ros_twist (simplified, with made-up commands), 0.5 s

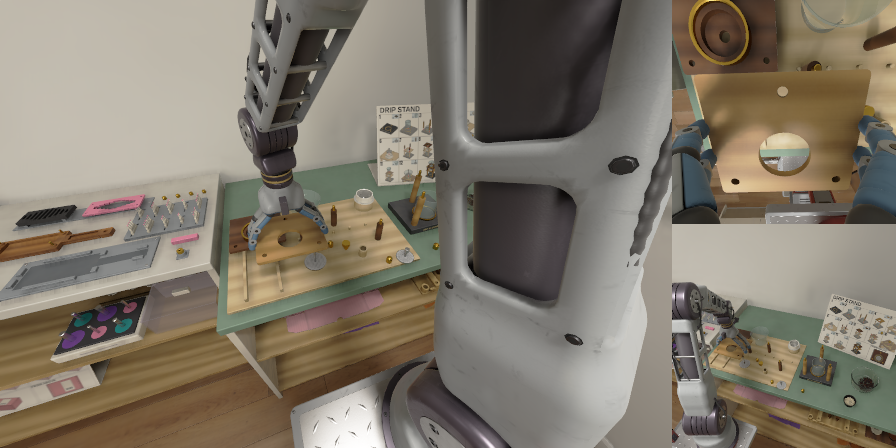R 718 153 924, 0 0 -100, -1 -100 0, 126, tips 18 -85 140, 18 85 139, -18 85 139, -18 -85 139. Head -18 43. Camera 315 164 1313, 70 -23 -68, -31 -95 0

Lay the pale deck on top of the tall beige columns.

twist: {linear: {x: 0.040, y: -0.233, z: 0.043}, angular: {x: 0.00, y: 0.00, z: 0.00}}
gripper: {position: 0.126}
thumb: {thumb_x: 0.000, thumb_y: 0.000, thumb_z: 0.000}
index: {index_x: 0.000, index_y: 0.000, index_z: 0.000}
middle: {middle_x: 0.000, middle_y: 0.000, middle_z: 0.000}
ring: {ring_x: 0.000, ring_y: 0.000, ring_z: 0.000}
head: {pan: 0.00, tilt: 0.00}
